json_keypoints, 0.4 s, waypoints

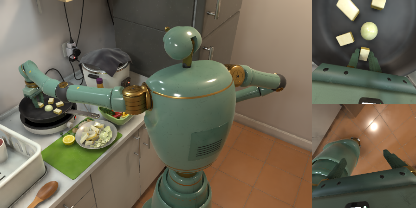R 182 -321 711, 0 0 -100, 0 -100 0, 110. L 531 617 938, -1 0 -100, -64 76 1, 28. Base. Camera -798 551 1869, 71 -33 -61, -41 -91 1
{"right": {"points": [182.1, -320.5, 830.8, 182.0, -255.5, 710.8, 181.9, -385.5, 710.8]}, "left": {"points": [532.9, 617.1, 1058.0, 515.8, 635.2, 938.2, 546.9, 598.4, 937.9]}, "base": [0.0, 0.0, 0.000]}

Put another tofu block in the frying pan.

{"right": {"points": [182.0, -320.7, 830.8, 182.0, -255.8, 710.8, 181.9, -385.8, 710.8]}, "left": {"points": [523.9, 590.4, 1122.4, 508.3, 609.1, 1002.5, 537.7, 570.9, 1002.4]}, "base": [0.0, 0.1, 0.000]}
